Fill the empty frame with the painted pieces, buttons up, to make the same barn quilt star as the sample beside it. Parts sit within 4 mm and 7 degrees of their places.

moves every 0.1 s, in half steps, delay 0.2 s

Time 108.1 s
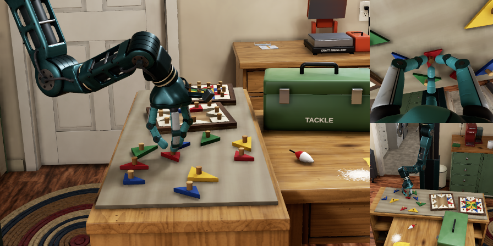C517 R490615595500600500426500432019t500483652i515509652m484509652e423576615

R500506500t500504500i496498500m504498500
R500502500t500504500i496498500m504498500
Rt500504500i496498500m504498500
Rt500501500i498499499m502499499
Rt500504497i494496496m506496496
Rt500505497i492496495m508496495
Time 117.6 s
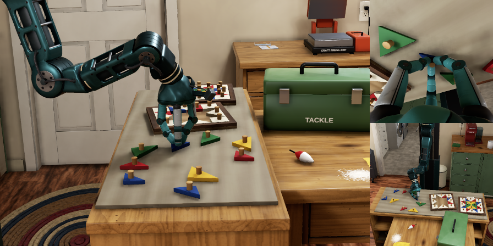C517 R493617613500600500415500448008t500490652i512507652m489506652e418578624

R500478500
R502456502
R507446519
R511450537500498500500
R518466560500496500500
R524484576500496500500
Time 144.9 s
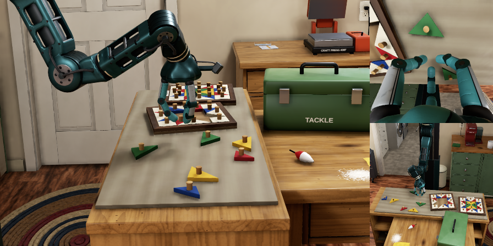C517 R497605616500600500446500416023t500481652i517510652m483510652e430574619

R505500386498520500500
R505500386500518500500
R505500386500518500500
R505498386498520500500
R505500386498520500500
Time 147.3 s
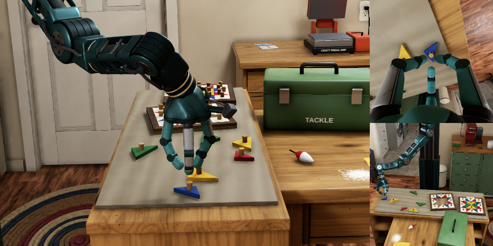C517 R500607541500600500415500447023t500481652i517510652m483510652e441549581

R502534500t500502500i498499500m502499500
R502526500t500505500i496498500m504498500
R500518500
R500512500t500505500i496497500m504498500
Rt500505500i495497500m504498500
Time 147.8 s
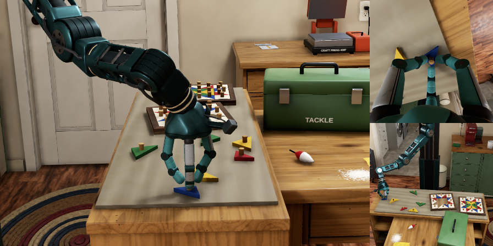C517 R500616541499600500415500447018t500484652i515509653m485509652e442548580

R500502500t500505500m504498500
Rt500505500i495497500m505497500
Rt500502499i496498498m504498498
Rt500505497i492495495m508495495
Rt500505496
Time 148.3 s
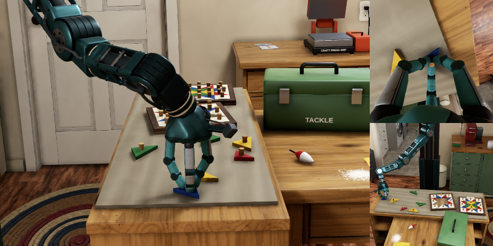C517 R500617541500600500415500447009t500488653i511507654m488507654e442548580

hold
hold
hold
R500478502
R500456504
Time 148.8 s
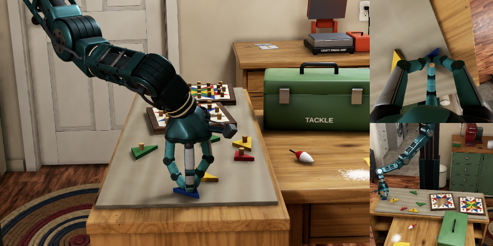C517 R500617541499600500415500447008t500489652i511506652m489506652e442548580

R503448518
R503452538
R505468563500500500500
R508484579
R509496595
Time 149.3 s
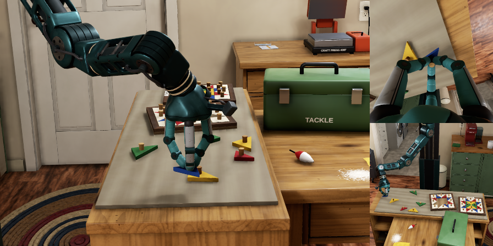C517 R500606548500600500415500447008t500489652i511506652m489506652e440555586

R510500601
R510502605
R510500607
R510500607
R510500605
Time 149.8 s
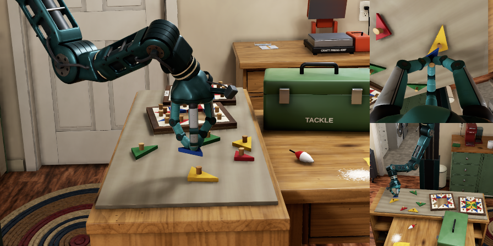C517 R503605575500600500415500447008t500489652i511506652m489506652e437566603

R510500605
R510500605
R512500605
R510500605
R510500605
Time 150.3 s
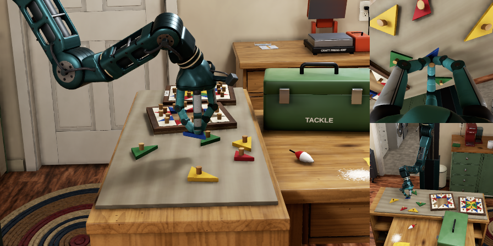C517 R506605603500600500415500447008t500489652i511506652m489506652e434572617

R510500605500500498500
R510500605
R510500605
R512500605
R510500605
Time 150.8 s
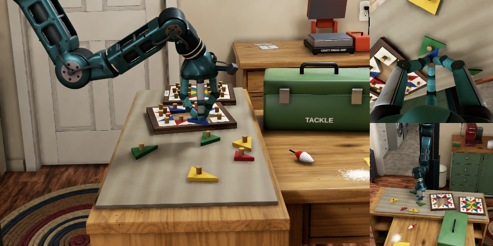C517 R508605632500600499415500447008t500489652i511506652m489506652e433573628

R509502593
R508504579
R505508561
R505508544
R502506528
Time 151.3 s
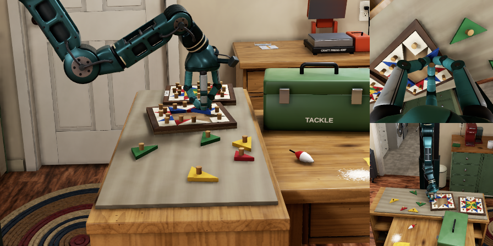C517 R511606655500600499415500447008t500489652i511506652m489506652e435572637

R501502516
hold
hold
R500500500
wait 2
R500514500500502500500
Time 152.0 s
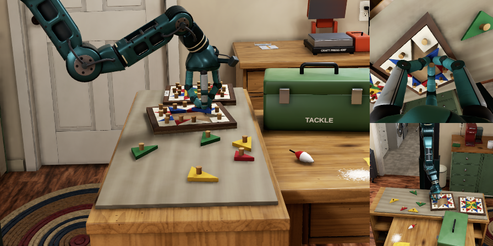C517 R511607659500600500415500447008t500489652i511506652m489506652e435572638

R500526500500504500500
R500530500500504500500
R500526500
R500522498
R502516498
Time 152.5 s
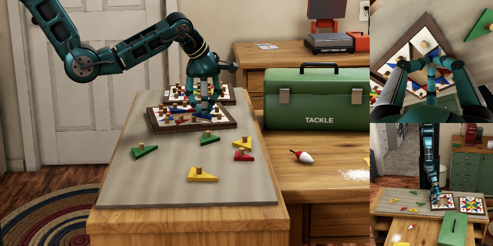C517 R511613659500600500414500449008t500489652i511506652m489506652e433573638

R502510496
R502506496
hold
R500502500
hold
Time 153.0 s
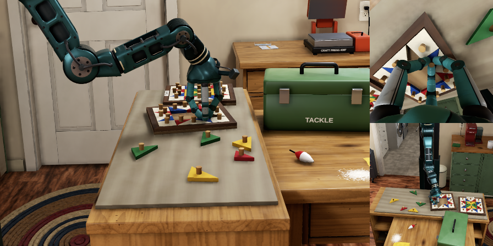C517 R511615659500600500414500449008t500489652i511506652m489506652e433573638

hold
Rt500502499i497497498m503497498
Rt500501500i499500500m501500500
Rt500499500i501501500m499501500
Rt500498500i502501500m498501500
Ri502501500m498501500
hold
Rt500499500
Rt500499500
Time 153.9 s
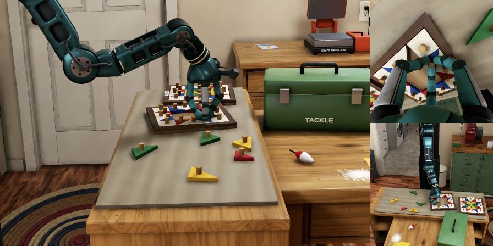C517 R512615659501600500414500449013t500486652i513507652m487508652e433573638

Ri501501500m499501500
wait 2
Ri502501501
Rt500498500i503501501m498501501
R500498500t500495500i505503501m495503501
R500496500t500494501i506504501m494503501
R500484500t500496501i506503501
R500468498t500499500i501501500m499500500
R505458486500502500500i499499500m501499500
R508456471500504500500
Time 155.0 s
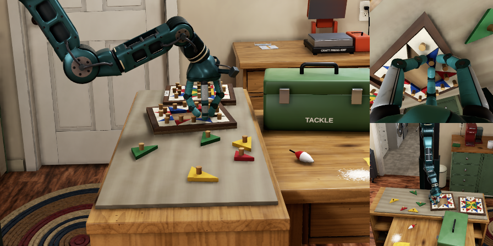C517 R511612658501600500414500449026t500480653i519511653m481511653e434573638

R514468449500506500500
R519486431500508500500
R525498414500510502500
R527500406500510502500
R528500400500510500500
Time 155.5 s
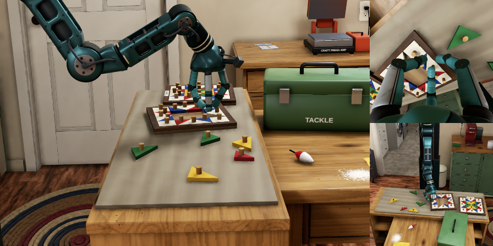C517 R515605644500600500411500455023t500481652i517510653m483510653e438571633

R528500400500510500500
R528500400500510500500
R528500402500510500500
R528500400500510500500
R528498400498510500500
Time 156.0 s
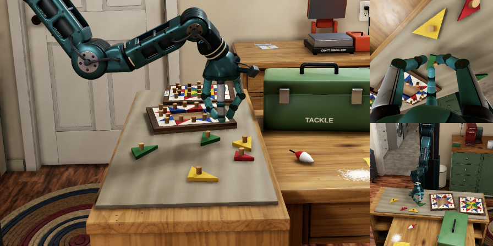C517 R523605617500600501407500463023t500481652i517510653m483510653e445566622

R525500408498510498500
R522502421500508498500
R517506437500508500500
R512508453498506500500
R506508470498504500500
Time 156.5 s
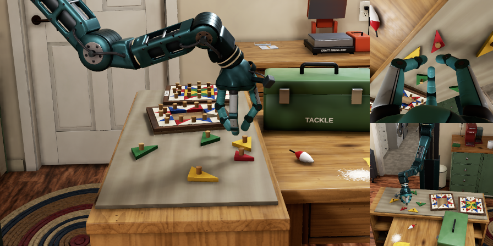C517 R529606594500600501404500471023t500481652i517510653m483510653e451559611

R505504484
R502502494
hold
hold
R500500500
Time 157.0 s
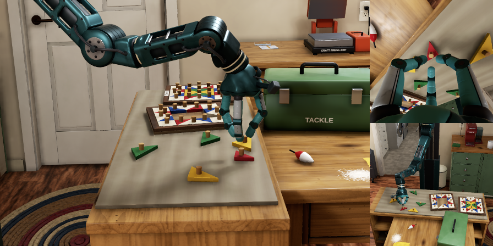C517 R530607590500600500404500473023t500481652i517510653m483510653e453557609

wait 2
R500514500
R500530502
R498536502
R500532502t500502501i497498500m503498500
R500526500t500504501i495497500m505497500
R500520502
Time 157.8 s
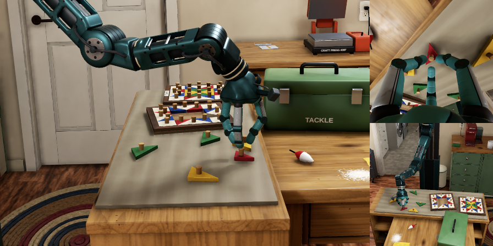C517 R530613590500600500404500473023t500481652i517510653m483510653e452558609

R500512500t500506500i495497500m505497500
R500508500t500506500i495497500m505497500
Rt500506499i495497499m505497499
Rt500502498i497498498m503498498
Rt500505496i493496495m507496495
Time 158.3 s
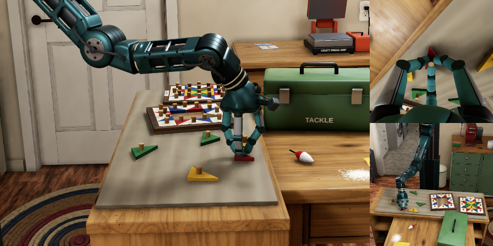C517 R530617590500600500404500473010t500487654i511507654m488507654e452558609

Rt500507496i491495494m509495494
Rt500507497i492495495m508495495
Ri492496496
Rm507496496
hold
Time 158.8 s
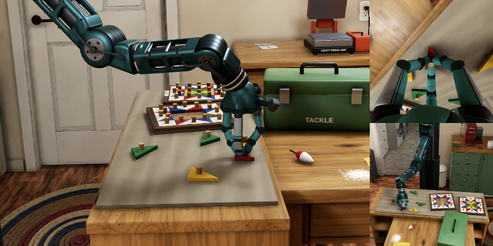C517 R530617590500600500404500473008t500488652i510506652m490506652e452558609

R500496500
R500478500
R500458504
R496448520500496500500
R493450542500494500500
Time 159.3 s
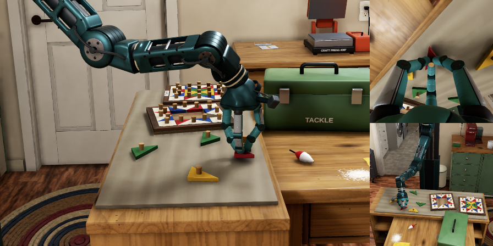C517 R530613590500600500404500473008t500488652i510506652m489506652e452558609

R489466565500492500500
R486484583500488500500
R482496601500486502500
R482500609500488502500
R481500613502488500500
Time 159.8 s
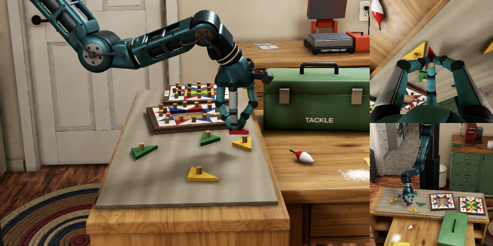C517 R527605608500600500407500464008t500488652i510506652m489506652e448563618

R481500613502488500500
R481500613500488500500
R481502613500488500500
R481500613500488500500
R482500611502488500500
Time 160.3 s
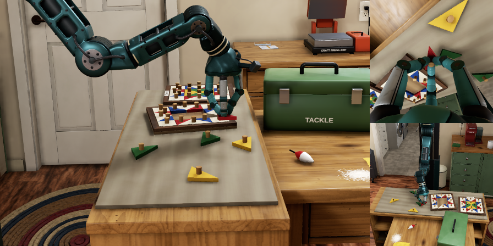C517 R522605639500600500411500454008t500488652i510506652m489506652e443568631

R484502599502488500500
R486504583500488500500
R489506565500490500500
R492508548502494500500
R496508530502496500500
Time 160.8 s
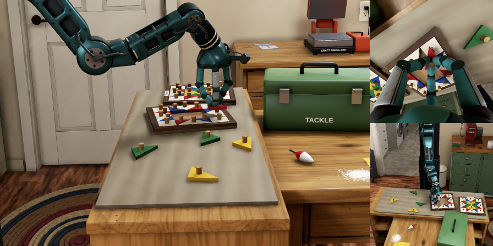C517 R518606663500600499417500445008t500488652i510506652m489506652e442568640

R499504516
R500502506
hold
hold
hold
hold
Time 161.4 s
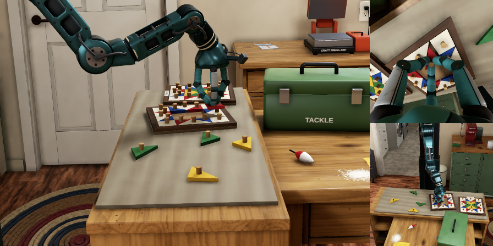C517 R517607668500600500418500443008t500488652i510506652m489506652e441568642

R500512500500502500500
R498524500
R498528500500502500500
R500526500
R500522500
R504516498
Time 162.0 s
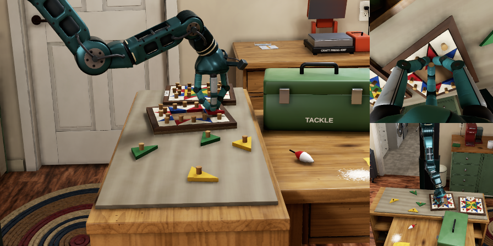C517 R517612668500600500417500445008t500488652i510506652m489506652e440569642

R504510498
R504506498
hold
hold
hold
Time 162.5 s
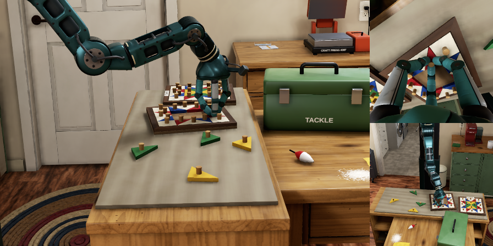C517 R518615667500600500417500445008t500488652i510506652m489506652e440569642

Rt500503498i496498498m504498498
Rt500501500i499500500m501500500
Rt500499500i501501500m499500500
Rt500498500i502501500m498501500
Rt500498500i502501500
hold
Rt500499500m499501500
Rt500498500i501501500
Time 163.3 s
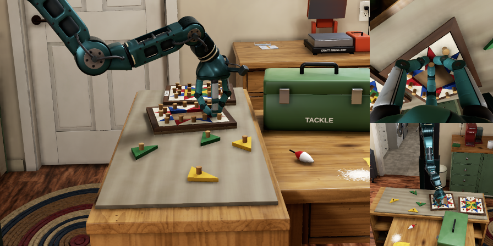C517 R518615667500600500417500445012t500486652i512507652m488507652e440569642

hold
Rt500499500
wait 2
R500498500t500497500i503502500m497502500
R500492500
R500478500t500497500i503502500
R502466498
R505458484500502500500
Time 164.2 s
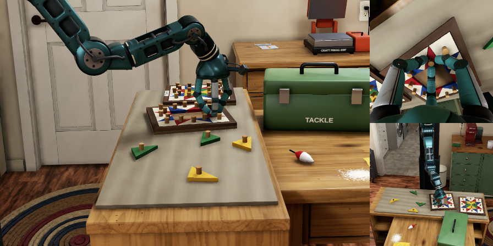C517 R518613667500600500417500445020t500481652i516509652m484509652e440569642

R511458467500504500500
R516472445500506500500
R521490429500506502500
R526500418500506502500
R529500410500508500500
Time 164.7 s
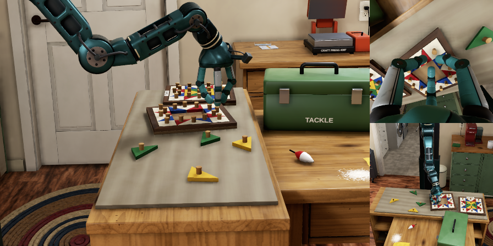C517 R521605657500600500415500448022t500481652i517510652m484509652e444567638

R529500406500508500500
R527500406498506500500
R529500406498506500500
R527500408500508500500
R524502418500508500500
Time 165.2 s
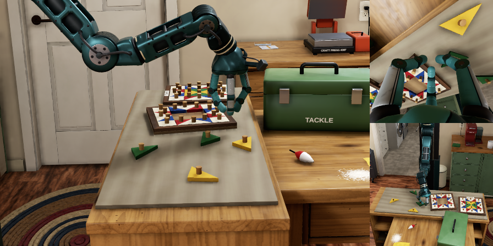C517 R529605632500600500412500453022t500481652i517510652m484509652e450563628

R521504429500506500500
R518506445498504498500
R513506461498504498500
R506506476
R503502486
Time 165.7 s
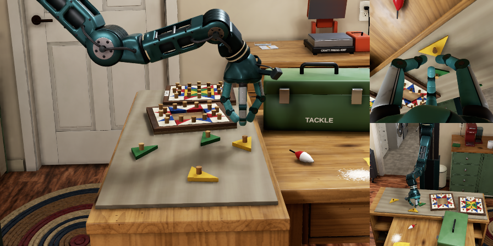C517 R534607615500600500409500458022t500481652i517510652m484509652e454559620

R502502494
hold
hold
hold
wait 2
R498516500
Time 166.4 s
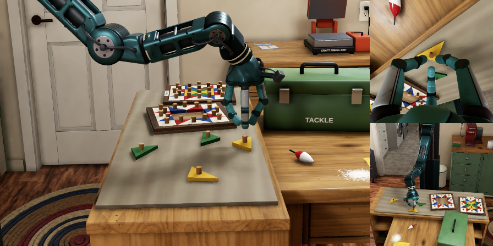C517 R535607613500600500409500458022t500481652i517510652m484509652e455558619

R498530502
R498536502
R500532500t500503500i498499500m502499500
R500526500t500505500i496498500m504498500
R500520500t500505500
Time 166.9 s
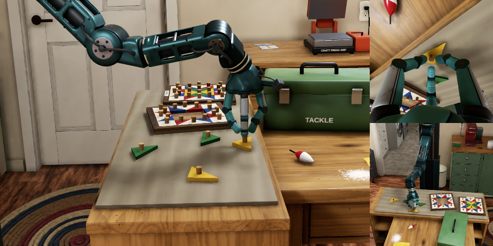C517 R534614613500600500409500458021t500481652i516510652m484509652e454559619

R500512500t500505500i496498500m504498500
R500506500t500505500i496498500m504498500
R500502500t500505500i496497500m504498500
Rt500501499i499499499m501499499
Rt500503498i495497497m505497497
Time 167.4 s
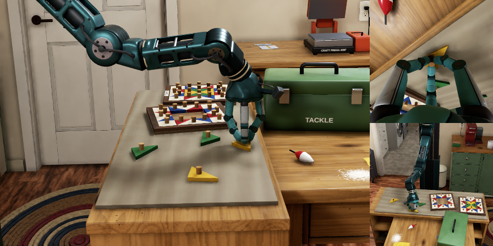C517 R535617613500600500409500458010t500488653i512507653m488507653e454559619

Rt500505497i492495495m508495495
hold
Ri493496496
hold
hold
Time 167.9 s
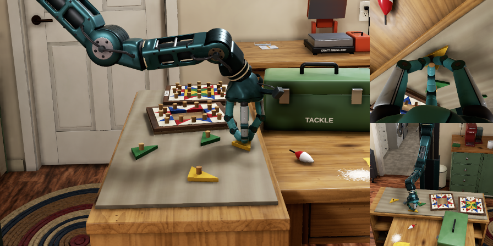C517 R535617613500600500409500458008t500489652i511506652m489506652e454559619

R500480500
R498458502
R493448517500498500500
R483452539500494502500
R473466562500492502500
